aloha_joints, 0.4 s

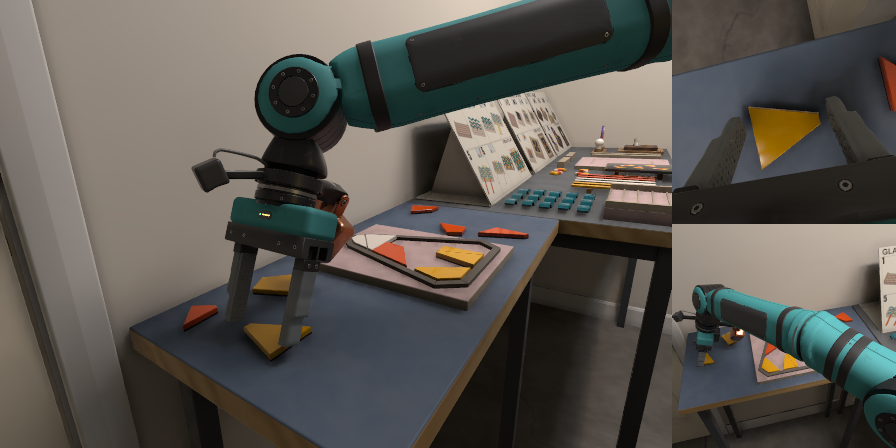R joints -49 20 82 21 66 118, 555 685 26, -10 37 -92, 97 26 0, 72. Camera 229 828 229, 77 -57 -29, -61 -79 -4
[-0.860, 0.345, 1.431, 0.359, 1.156, 2.056, 0.65]

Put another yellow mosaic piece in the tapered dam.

[-0.860, 0.346, 1.442, 0.361, 1.145, 2.051, 0.65]
